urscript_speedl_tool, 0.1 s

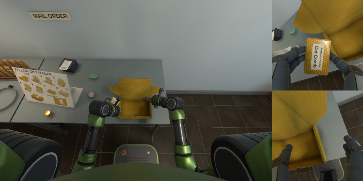R 124 763 350, -5 92 39, 96 15 -22, 126, tips 0 -75 145, 12 74 147, -12 74 147. L -155 735 318, -16 76 63, 77 49 -40, 53, tips 0 35 145, 12 -35 146, -12 -35 147. Base. Head 0 60. Camera 924, 0 87 50, 100 0 0

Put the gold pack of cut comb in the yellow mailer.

speedl(in_tool([0.000, 0.000, 0.000, 0.00, 0.00, 0.00]), a=5) # right
rq_move(0) # right
set_thumb([0.000, 0.000, 0.000]) # right
set_index([0.000, 0.000, 0.000]) # right
set_middle([0.000, 0.000, 0.000]) # right
speedl(in_tool([0.039, 0.186, 0.067, -0.48, -0.44, -1.10]), a=5) # left
rq_move(178) # left
set_thumb([0.000, 0.000, 0.000]) # left
set_index([0.000, 0.000, 0.000]) # left
set_middle([0.000, 0.000, 0.000]) # left
set_base([0.000, 0.000, 0.00])
set_head([0.00, 0.00])
